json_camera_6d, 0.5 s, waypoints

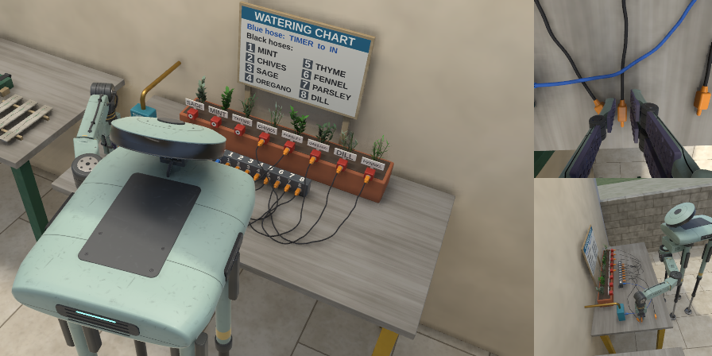R -573 -108 1975, -6 74 67, -46 58 -68, 20. Base. Camera 1320, 6 -74 -67
{"arm": {"position": [-0.573, -0.108, 1.975], "rotation": [0.887, 0.349, -0.301, -0.457, 0.576, -0.678], "gripper": 0.020}, "base": [0.000, 0.000, 0.000]}

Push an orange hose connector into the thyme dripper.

{"arm": {"position": [-0.577, -0.107, 1.978], "rotation": [0.888, 0.348, -0.302, -0.456, 0.575, -0.679], "gripper": 0.000}, "base": [0.000, 0.000, 0.000]}
